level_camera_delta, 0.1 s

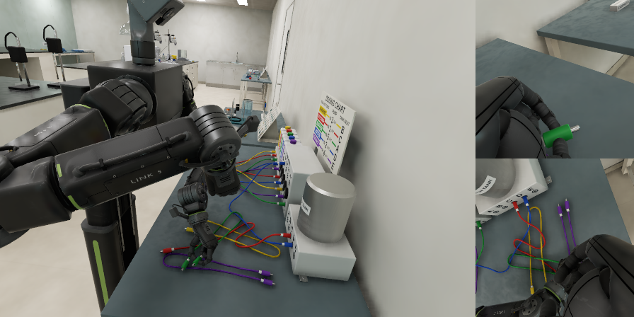R -8 262 497, -19 32 93, 41 89 -22, 11, tips 14 23 90, 15 56 92, 5 36 63, -9 34 55, -18 33 50. L -63 586 533, -22 90 -38, -87 0 49, 4, tips 14 -25 91, 16 -45 93, 6 -38 53, -8 -35 48, -18 -35 43. Base. Camera 628, 4 41 91, 100 -9 0

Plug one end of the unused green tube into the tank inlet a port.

R500500500500500500501t500500499i500500500m500500499r500500500l501500499 L499505500500500500496t501488494i503513491m500500500r500500500l500500500 B500500500
